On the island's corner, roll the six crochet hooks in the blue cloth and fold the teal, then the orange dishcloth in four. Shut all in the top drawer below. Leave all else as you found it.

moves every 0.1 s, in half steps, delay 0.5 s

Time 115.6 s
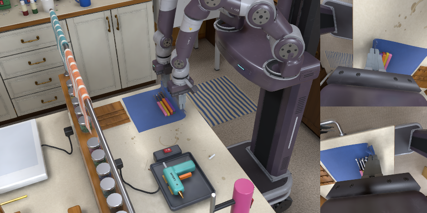C540 R493735565503600501593497537002e512613575 L507735528503600501407503462002e534615523

R482504494506500488500 L482504491506500488500
R484504493506500488500 L484504493506500488500
R488504494504500489500 L487504493504500489500
R489504496504500492500 L491506495502500490500
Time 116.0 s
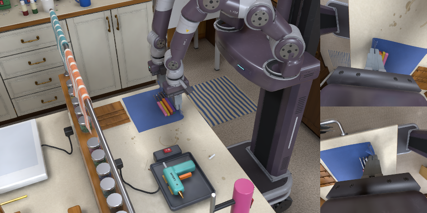C540 R489735563508600504593491537002e510614575 L503735527508600503408509463002e532617521

R490508498504500492500 L492506496504500492500
R492508496502500493500 L493506495504500492500
R496504498502500496500 L497504497
hold
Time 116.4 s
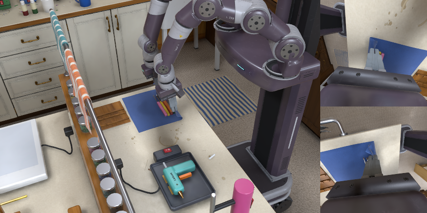C540 R485736562517598507591481536002e506619573 L500736525517598507409518463002e529622519

hold
hold
L502500499
R500500500 L499500498
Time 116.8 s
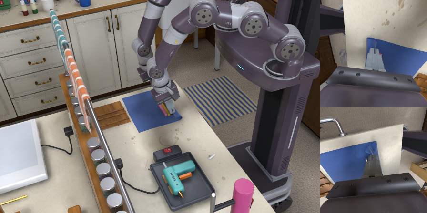C540 R483737561522597509590476536002e504623573 L498737524523597509410524464002e526626517

R497502497 L495502497
R496502498 L495502497
hold
hold
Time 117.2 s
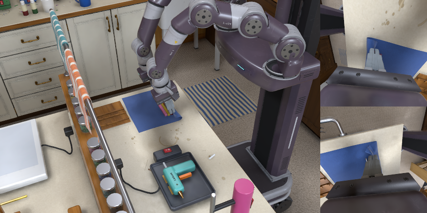C540 R484737561522597509590476536002e504623573 L498737524522597509410524464002e526626517

hold
R499498498498498501510 L499498498498500501510
R496500498498498501513 L496498498500500503513
R495500497498500501500 L493500498500500503500
